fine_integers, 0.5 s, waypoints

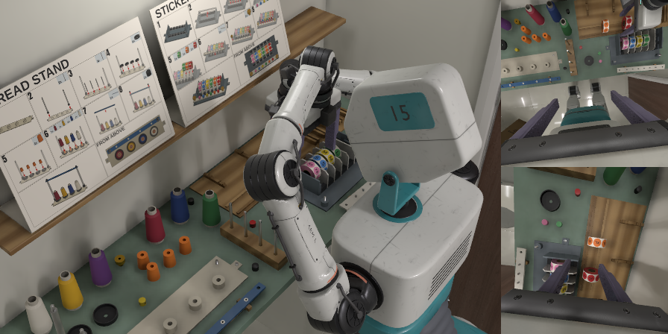R 537 -232 122, 7 0 -100, 100 -1 7, 68. L 304 -26 346, 0 0 -100, 0 -100 0, 128. Base. Camera -378 977 1382, 49 -57 -66, -77 -64 -2
53707,-23188,12188,21914,21764,725,6799,30403,-2565,34555,31407,15,27,12800,0,0,0

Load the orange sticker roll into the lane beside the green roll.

56941,-17376,9120,21746,21595,1122,6799,30416,-2558,34535,31395,15,13,12800,0,0,0
